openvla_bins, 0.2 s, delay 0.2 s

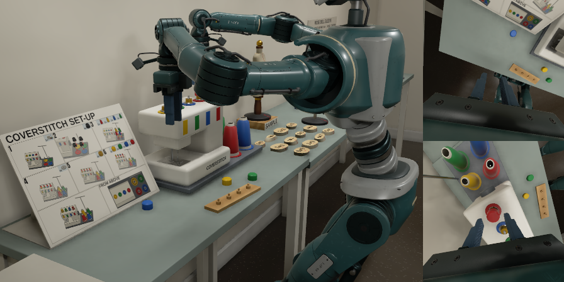R -40 -199 1644, -1 95 30, 67 23 -71, 46. L -93 -57 1199, 1 95 30, 38 -28 88, 30. Base. Camera 599, 0 -96 -30

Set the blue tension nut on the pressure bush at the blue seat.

130 128 128 128 127 128 106 127 130 130 128 128 128 69 128 128 128
